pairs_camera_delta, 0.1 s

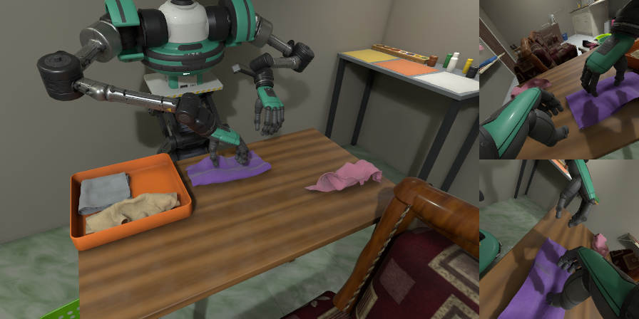R -39 1 883, 1 83 56, 91 -23 33, 56, tips 15 11 125, 21 82 125, 4 82 126, -13 83 122, -27 84 109. L 71 -100 951, -19 91 37, -46 -41 79, 29, tips 15 -25 124, 21 -69 125, 4 -69 125, -13 -70 122, -27 -72 109. Base. Camera 541, 1 -83 -56

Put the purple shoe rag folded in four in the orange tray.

R: position x=+1 y=+11 z=+8 rotation rx=+0.0 ry=-0.2 rz=-0.1 grip=+1 thumb thumb_x=+0 thumb_y=+0 thumb_z=+0 index index_x=+0 index_y=+0 index_z=+0 middle middle_x=+0 middle_y=+0 middle_z=+0 ring ring_x=+0 ring_y=+0 ring_z=+0 little little_x=+0 little_y=+0 little_z=+0 | L: position x=+0 y=+0 z=+0 grip=+1 thumb thumb_x=+0 thumb_y=-1 thumb_z=+0 index index_x=+0 index_y=+0 index_z=+0 middle middle_x=+0 middle_y=+0 middle_z=+0 ring ring_x=+0 ring_y=+0 ring_z=+0 little little_x=+0 little_y=+0 little_z=+0 | base forward=+0 left=+0 turn_left=+0.0
